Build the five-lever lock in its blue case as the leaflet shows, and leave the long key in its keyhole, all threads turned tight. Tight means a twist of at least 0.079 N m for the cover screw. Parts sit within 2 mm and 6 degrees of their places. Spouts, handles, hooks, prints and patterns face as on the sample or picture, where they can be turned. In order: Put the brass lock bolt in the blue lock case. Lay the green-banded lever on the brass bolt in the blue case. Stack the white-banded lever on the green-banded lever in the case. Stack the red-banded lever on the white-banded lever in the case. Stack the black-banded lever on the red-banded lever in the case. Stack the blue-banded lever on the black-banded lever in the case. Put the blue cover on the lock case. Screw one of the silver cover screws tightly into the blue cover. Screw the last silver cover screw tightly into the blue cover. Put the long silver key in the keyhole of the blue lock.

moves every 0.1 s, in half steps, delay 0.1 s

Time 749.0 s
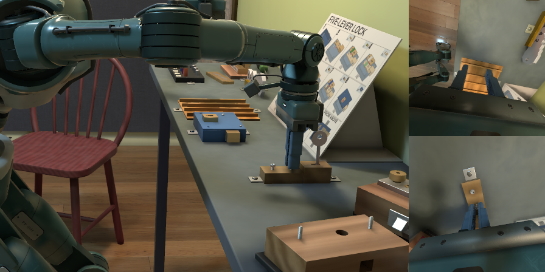C517 R545601549500600498483502599008e489536500 L500573696499600500599501517041e434531727

R497468501500498500500
R488460519500490500500
R474454550500482500500
R461462577500474500500
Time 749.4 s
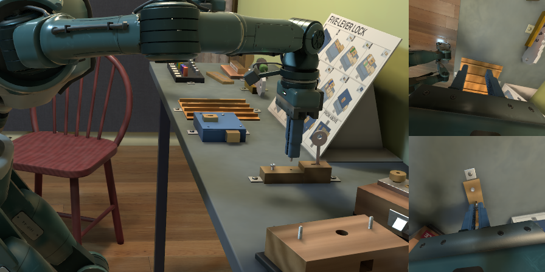C517 R544595550500600499480501598008e489533500 L500573696499600500599501517041e434531727

R454478591500468500500e518482537
R450494594499466502500e521480547
R450500596499462502500e522486549
R452500597500460500500
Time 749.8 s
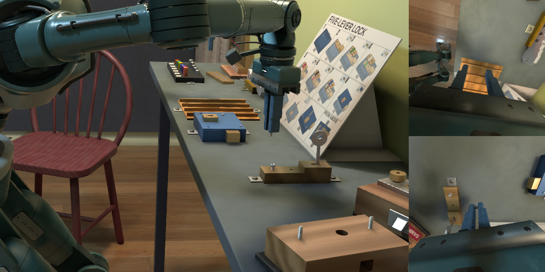C517 R535589568501600498459502591008e492529508 L500573696499600500599501517041e434531727

R451500599500458500500
R448500600502456501500
R449502598502456501500
R450502596500456500500
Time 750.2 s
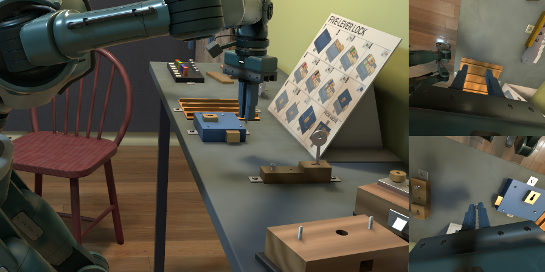C517 R524589590501600498433502574008e497528521 L500573696499600500599501517041e434531727

R451500599500458500500e513492582
R451500599499460502500
R452502597500462500500
R450508594502466501500
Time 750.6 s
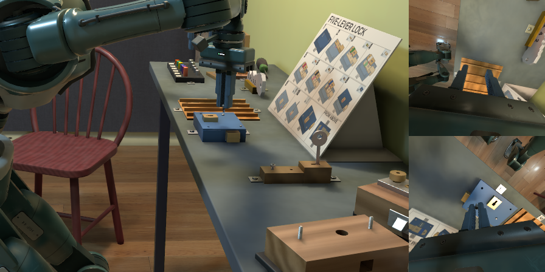C517 R513589611501600498413502550008e500527538 L500573696499600500599501517041e434531727

R454518590502472501500
R466526571500480500500
R480532540500488500500
R492526514502494501500
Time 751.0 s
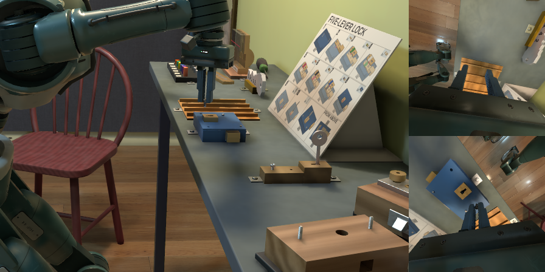C517 R504593630501600498405501530008e500530556 L500573696499600500599501517041e434531727

R499512504
hold
hold
hold
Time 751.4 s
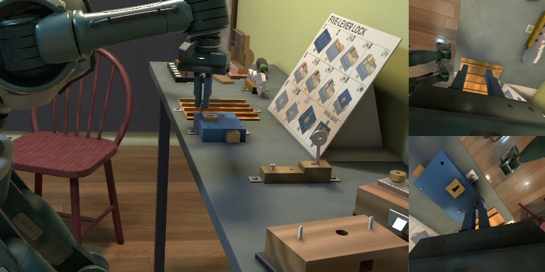C517 R503596632501600499404501527008e500532558 L500573696499600500599501517041e434531727

R500502500
R498504499
R497508501
R500508500
R500508500
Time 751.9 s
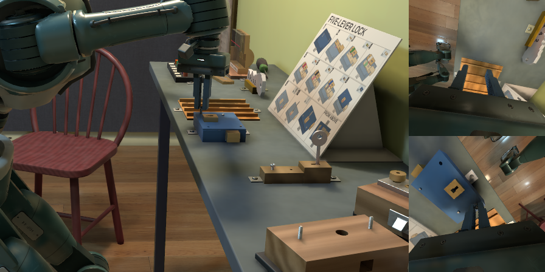C517 R503597632501600499404501527008e500532558 L500573696499600500599501517041e434531727

R500508500
R500506500
hold
hold
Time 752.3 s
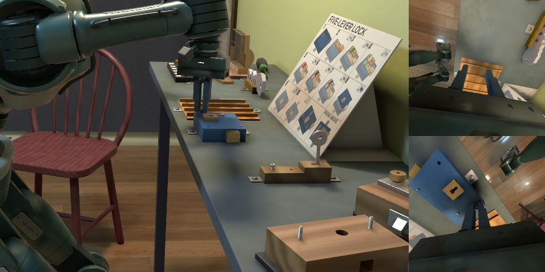C517 R503599632500600499404501527008e500533558 L500573696499600500599501517041e434531727

R500504500
R500508500500508500500
R500506500501548498500e497490501
R500502500501594498500
R500502500500616500500
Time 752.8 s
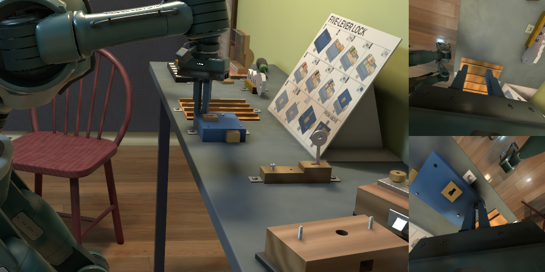C517 R503599632501600500409501541008e500533558 L500573696499600500599501517041e434531727

R500502500500620500500
R500504500500620500500e494480504
R500504500500618500500
R500502500501620498500
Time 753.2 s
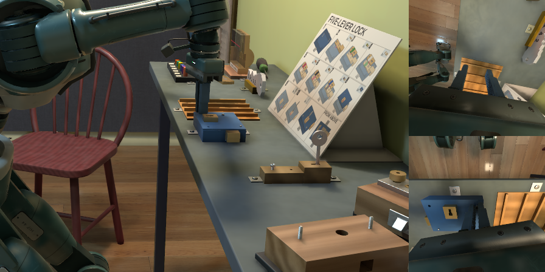C517 R503599632501600499473501596008e499529559 L500573696499600500599501517041e434531727

R500502500501620498500
R499504502501618498500
R499504502503618499500e491476507
R499502502503620499500
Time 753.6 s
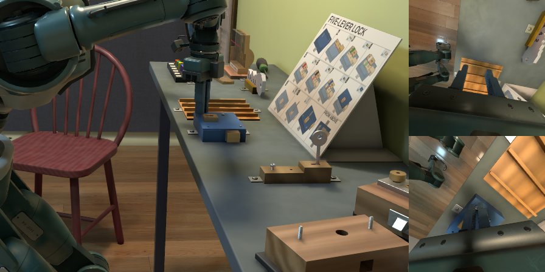C517 R503599631501600499557501582008e498525560 L500573696499600500599501517041e434531727

R499502502503620499500
R501502503503618499500
R501504503501618498500
R501502503501620498500e484472513
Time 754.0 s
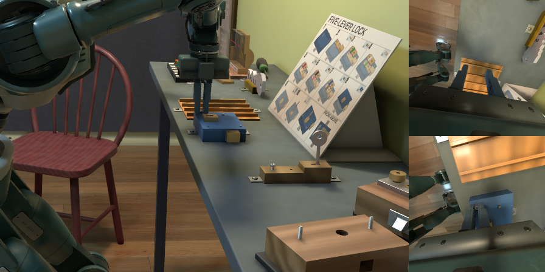C517 R503599631501600499600500508008e496520561 L500573696499600500599501517041e434531727

R501502503501620498500
R501504503501620498500
R501504503501618498500
R503504503501620498500
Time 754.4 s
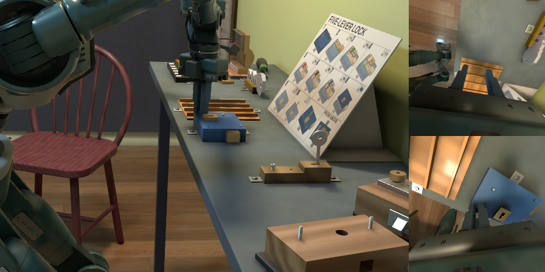C517 R502599631500600499569499428008e493515563 L500573696499600500599501517041e434531727

R503504503501620498500e475468520
R504504501501620498500
R504504501501620498500e478476517
R504504501501620498500e487486512
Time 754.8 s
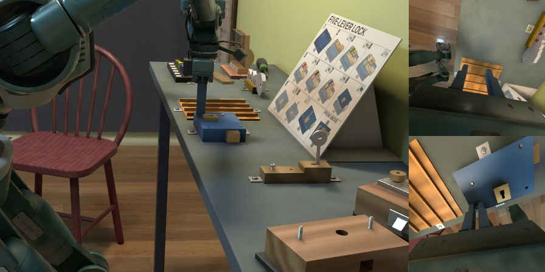C517 R502599631500600499488499401008e488509567 L500573696499600500599501517041e434531727

R504504501501620498500e494494504
R502504501501620498500
R502504501501612498500
R502504501501574498500
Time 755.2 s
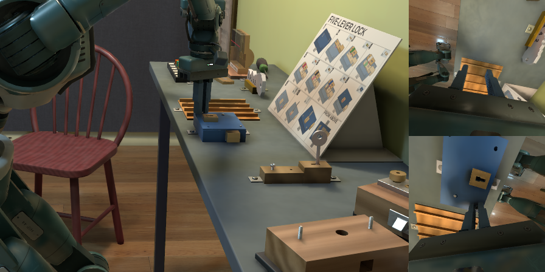C517 R502600632500600499415500447008e485506569 L500573696499600500599501517041e434531727

R502502501501530498500
R502502501501508498500
hold
hold
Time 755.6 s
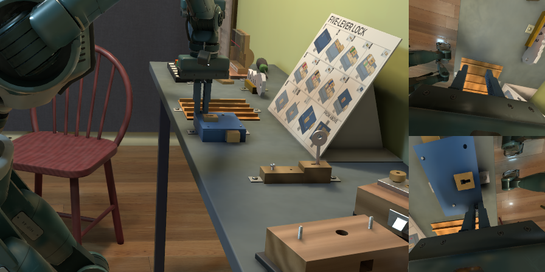C517 R502600632500600499402500478008e483504572 L500573696499600500599501517041e434531727

R502502501501500498510
R502502501501500498506
hold
R500500500500498500500
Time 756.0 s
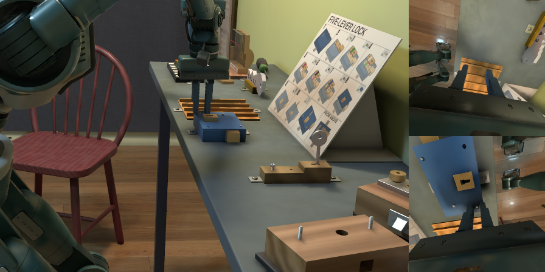C517 R503600632501600500402501479018e483504572 L500573696499600500599501517041e434531727

R500500500498490499500
R500500500498452499500
R500500500500410500500
R501500498499388502500
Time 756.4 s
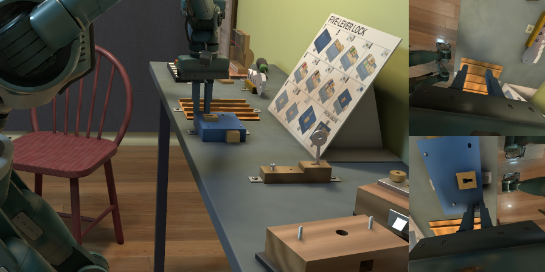C517 R503600632501600499406501465014e484505571 L500573696499600500599501517041e434531727

R500500500499384502500
R500500500500384500500
R500500500500386500500
R500500500498384499500
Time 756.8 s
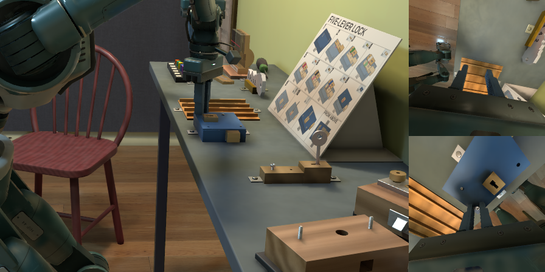C517 R503600632501600499464500407014e490511566 L500573696499600500599501517041e434531727

R500500500498384499500
R500500500500384500500
R500500500499384502500
R500500500499384502500
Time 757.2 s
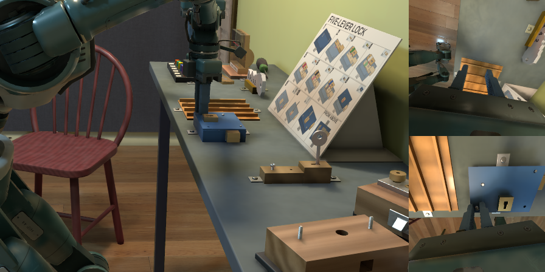C517 R503600632501600499547499412014e494517562 L500573696499600500599501517041e434531727

R500500500500384500500e509518493
R498500499500384500500
R500500500500384500500
R500502500500384500500
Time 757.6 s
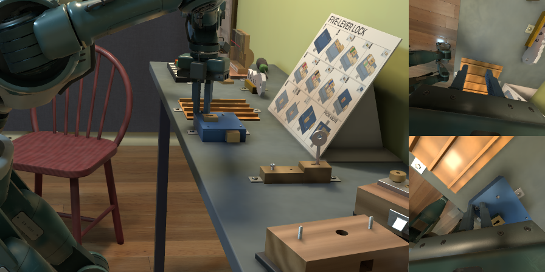C517 R503600632501600499597499478014e497522560 L500573696499600500599501517041e434531727

R500500500498384499500
R500500500498384499500
R500500500499384502500e505516498
R500500500499384502500
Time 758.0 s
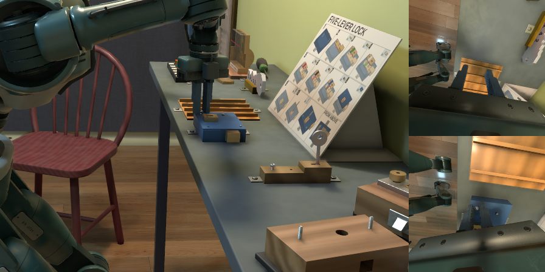C517 R503600632501600499580499559014e499527559 L500573696499600500599501517041e434531727

R500500500500384500500
R500500500498384499500
R500500500498384499500
R500500500499384502500e503510499
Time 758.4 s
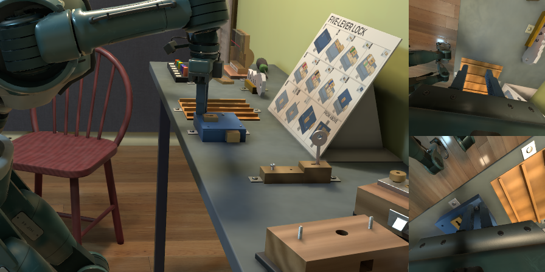C517 R503600632501600499507501600014e500531558 L500573696499600500599501517041e434531727

R500500500499384502500
R500500500500386500500
R500500500500392500500
R500500500500432500500
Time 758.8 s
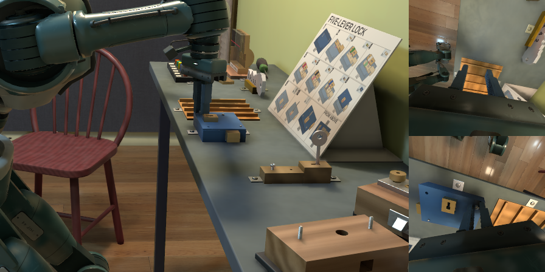C517 R503600632501600499429501571014e500534558 L500573696499600500599501517041e434531727

hold
hold
R500500500500500500500
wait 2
R500498500
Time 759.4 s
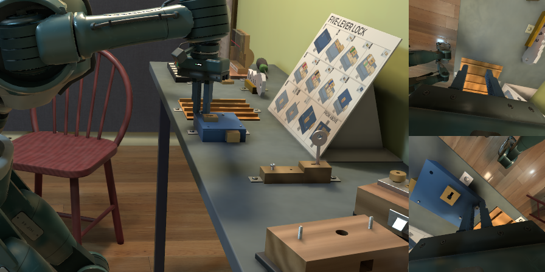C517 R503600632501600500411501546014e501535557 L500573696499600500599501517041e434531727

R500498500500500500486
hold
hold
hold
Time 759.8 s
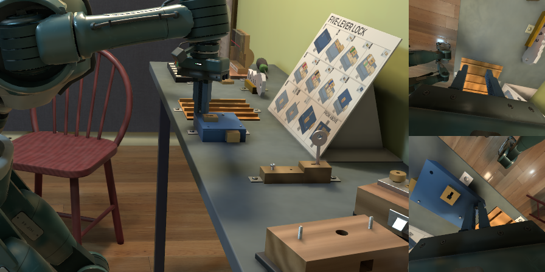C517 R503599632501600500411501546008e501535557 L500573696499600500599501517041e434531727

R500500500498508499500
R500500500500548500500
R500500500500590500500
R500500500500612500500e495480507
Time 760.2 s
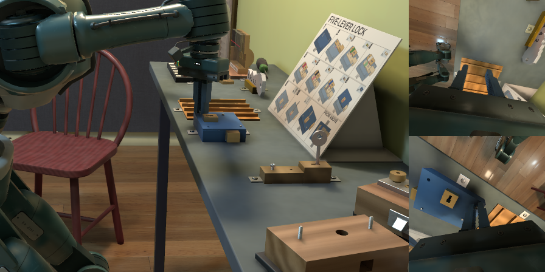C517 R503599632501600499425501566008e501534557 L500573696499600500599501517041e434531727

R500500500501616498500
R500500500501616498500
R500500500500614500500
R499500502500614500500
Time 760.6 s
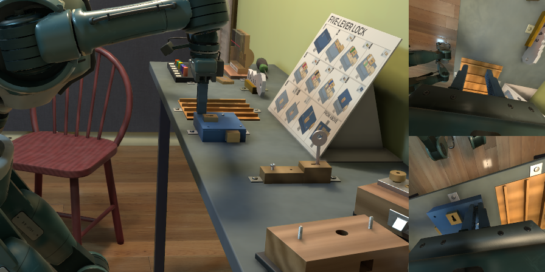C517 R503599631501600499500501600008e500531558 L500573696499600500599501517041e434531727

R499500502501614498500
R499500502503616499500
R499500502503616499500e492476503
R499500502501614498500
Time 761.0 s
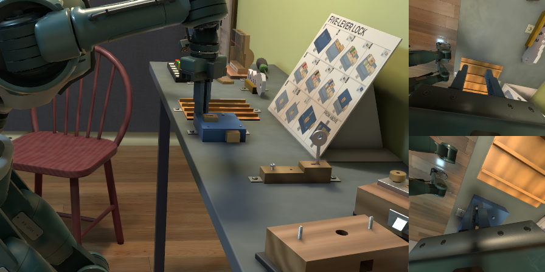C517 R503600631501600499575500566008e499528559 L500573696499600500599501517041e434531727

R499500502501614498500
R499500502503616499500
R501500503503614499500
R501500503501616498500
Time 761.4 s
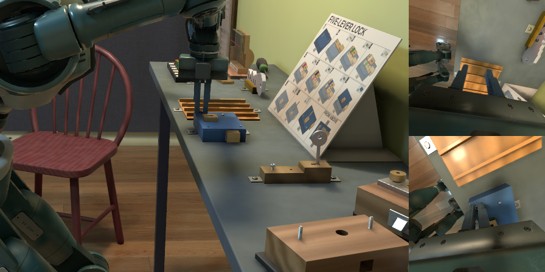C517 R503600631500600499599500487008e497523560 L500573696499600500599501517041e434531727

R501500503501616498500e487474510
R501500503501614498500
R501500503501616498500
R501500503501616498500
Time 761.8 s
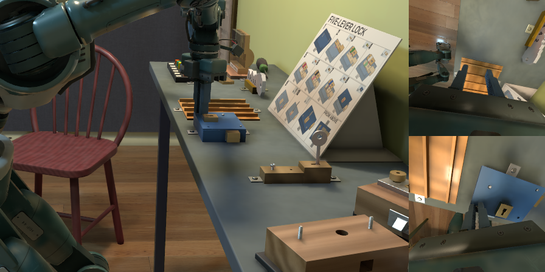C517 R502600631500600499555499417008e495519562 L500573696499600500599501517041e434531727

R501500503501616498500
R501500503501614498500e478468517
R502500501501616498500
R502500501501616498500
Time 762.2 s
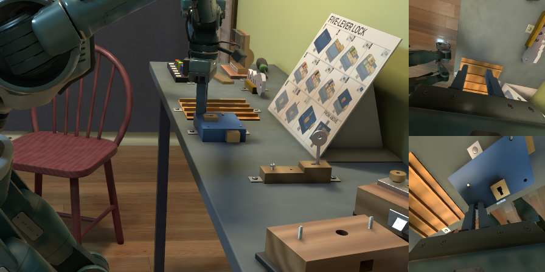C517 R502600631500600499473499404008e491513565 L500573696499600500599501517041e434531727

R502500501501616498500
R502500501501616498500
R502500501501608498500
R502500501501570498500
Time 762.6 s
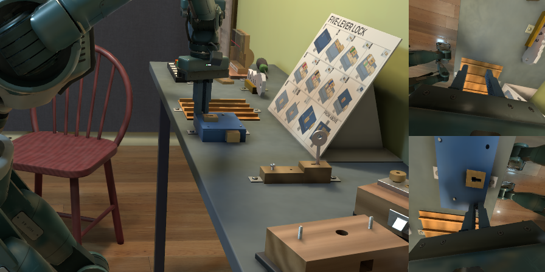C517 R502600631500600499410500457008e486507569 L500573696499600500599501517041e434531727

R502500501501528498500
R502500501501508498500
hold
hold
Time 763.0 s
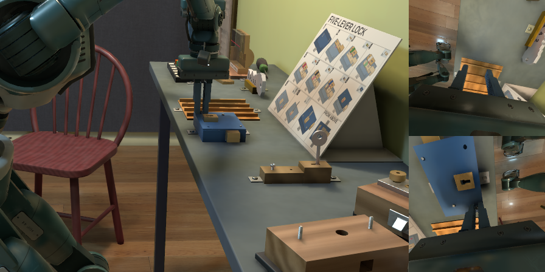C517 R502600631500600499402500478008e484505571 L500573696499600500599501517041e434531727

R502500501501500498510
R502500501501500498506
hold
hold
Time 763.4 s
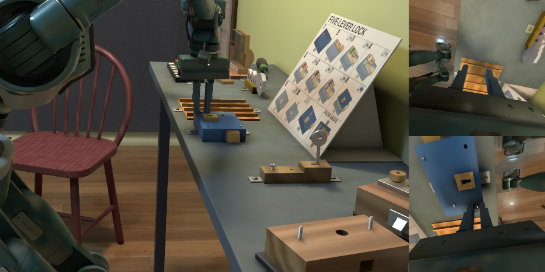C517 R503600632501600500402501479014e484505571 L500573696499600500599501517041e434531727

R498500499500492500500
R498500499500452500500
R500500500497410501500
R500500500497388501500
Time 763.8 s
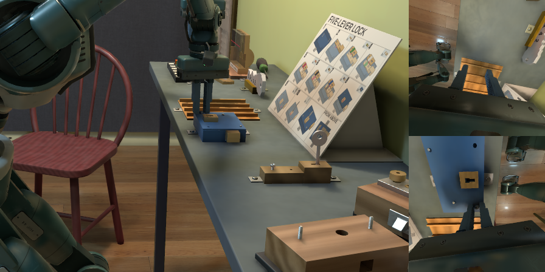C517 R503600631501600499410501456014e485505570 L500573696499600500599501517041e434531727

R500500500500384500500
R500500500500384500500
R500500500498386499500
R500502500500384500500
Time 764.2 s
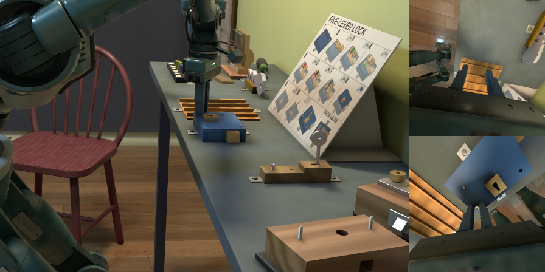C517 R503599632501600499474500403014e491512565 L500573696499600500599501517041e434531727

R500502500499382502500e516524487
R500500500497384501500
R500498500498384499500
R500500500500384500500
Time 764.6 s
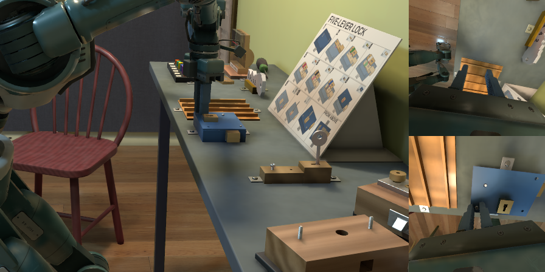C517 R503600632501600499556499417014e494517563 L500573696499600500599501517041e434531727

R500500500499382502500
R500500500499384502500
R500500500500386500500e507516492
R500502500500382500500
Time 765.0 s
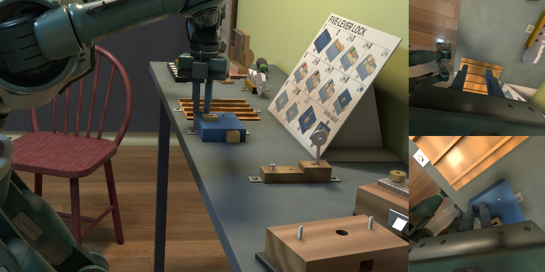C517 R503599632501600499599499489014e497523560 L500573696499600500599501517041e434531727

R497500501500382500500
R500500500499384502500
R500500500497384501500
R500500500498384499500e504514500
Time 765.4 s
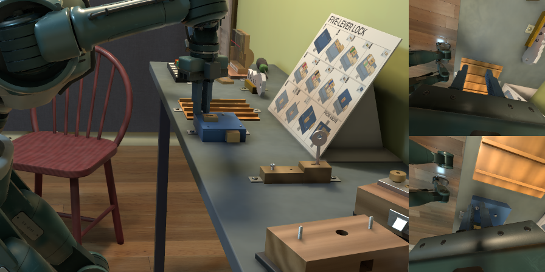C517 R503600632500600499572500569014e499527559 L500573696499600500599501517041e434531727

R500500500500384500500
R500500500500384500500
R500502500499384502500
R500500500499384502500e503510499
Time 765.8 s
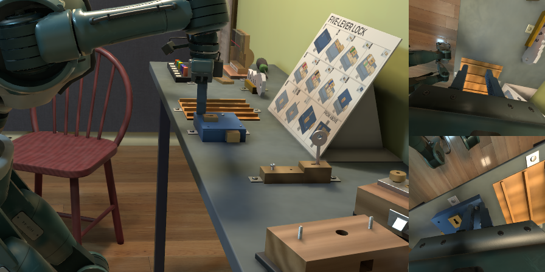C517 R503600632501600499495501600014e500531558 L500573696499600500599501517041e434531727

R500500500500384500500
R500500500498384499500
R500500500498392499500
R500500500500432500500
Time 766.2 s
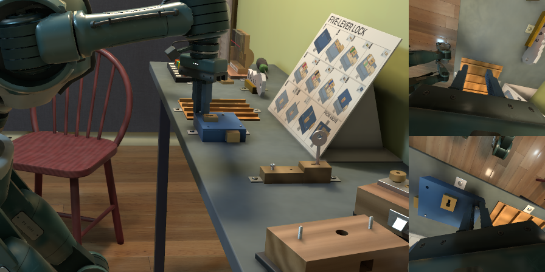C517 R503600632501600499422501562014e501534558 L500573696499600500599501517041e434531727

R500500500500474500500
R500500500
R500500500500500500500
R500500500500500500486
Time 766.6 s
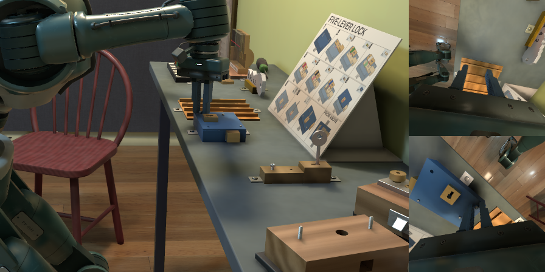C517 R503600632501600499410501544014e501535558 L500573696499600500599501517041e434531727

hold
hold
hold
R500500500500508500500
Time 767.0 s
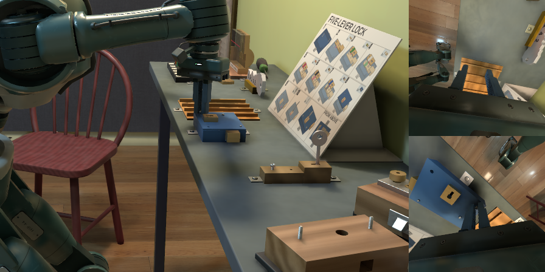C517 R503600632501600499410501544008e501535558 L500573696499600500599501517041e434531727

R500500500500548500500
R500500500500590500500
R500500500502612501500e497484503
R500500500502616501500
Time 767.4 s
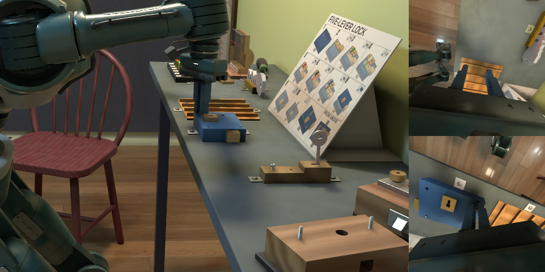C517 R503600632501600499438501579008e501534558 L500573696499600500599501517041e434531727

R500500500501616498500
R499500502501616498500
R499500502503614499500
R499500502503614499500e495482502
